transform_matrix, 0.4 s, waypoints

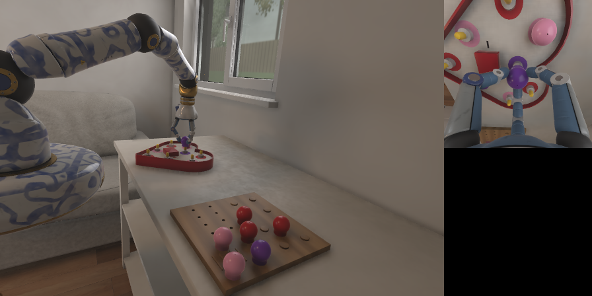R 523 388 91, 0 1 -100, 96 -28 0, 34, tips 0 -25 146, 22 12 146, -21 12 146. Camera 287 -603 352, 36 89 -27, 93 -36 8
matrix: 0.276 0.961 -0.002 0.523 0.961 -0.276 0.009 0.388 0.008 -0.004 -1.000 0.091; gripper: 0.034; thumb: 0.000 -0.025 0.146; index: 0.022 0.012 0.146; middle: -0.021 0.012 0.146

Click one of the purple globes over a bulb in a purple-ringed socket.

matrix: 0.276 0.961 -0.002 0.523 0.961 -0.276 0.009 0.388 0.008 -0.004 -1.000 0.068; gripper: 0.019; thumb: 0.000 -0.016 0.142; index: 0.008 0.005 0.140; middle: -0.009 0.005 0.140
